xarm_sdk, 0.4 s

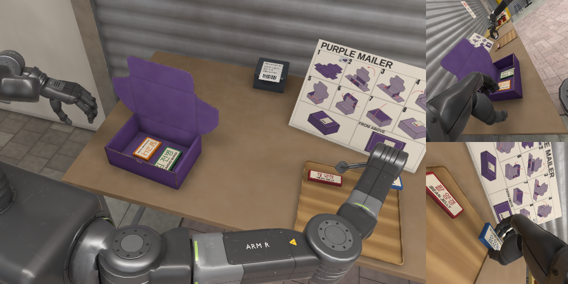R 593 -662 858, 8 -41 -91, 98 17 1, 38, tips 15 21 124, 21 75 126, 4 73 126, -13 68 121, -27 70 109. L 416 194 949, 6 -17 -98, -34 92 -18, 52, tips 15 -13 124, 21 -80 125, 4 -80 125, -12 -81 121, -28 -83 109. Base. Camera -135 -420 1651, 64 23 -74, 35 -94 1
right.set_servo_cartesian([593.1, -661.7, 857.7, 179.7, 24.9, 99.8])
right.set_gripper_position(333)
right.move_thumb(15.4, 21.4, 124.0)
right.move_index(21.4, 75.4, 125.6)
right.move_middle(4.4, 72.8, 125.6)
right.move_ring(-12.5, 68.0, 121.3)
right.move_little(-27.0, 69.7, 109.3)
left.set_servo_cartesian([415.8, 193.7, 948.9, -169.8, -0.2, -159.9])
left.set_gripper_position(463)
left.move_thumb(15.1, -12.9, 124.3)
left.move_index(21.2, -80.2, 125.3)
left.move_middle(4.1, -80.2, 125.1)
left.move_ring(-12.5, -80.6, 121.4)
left.move_little(-27.6, -83.0, 108.8)
base.move(0.0, 0.0, 0.0)

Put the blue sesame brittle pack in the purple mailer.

right.set_servo_cartesian([572.7, -588.2, 890.2, 179.7, 24.8, 112.0])
right.set_gripper_position(200)
right.move_thumb(17.9, 50.1, 115.4)
right.move_index(20.2, 56.7, 121.1)
right.move_middle(4.4, 61.7, 121.7)
right.move_ring(-12.6, 67.9, 121.3)
right.move_little(-27.1, 69.6, 109.3)
left.set_servo_cartesian([415.4, 193.6, 949.1, -169.8, -0.2, -159.9])
left.set_gripper_position(462)
left.move_thumb(15.1, -13.0, 124.3)
left.move_index(21.1, -80.4, 125.3)
left.move_middle(4.1, -79.9, 125.3)
left.move_ring(-12.5, -80.8, 121.4)
left.move_little(-27.6, -83.2, 108.8)
base.move(0.0, 0.1, 0.0)
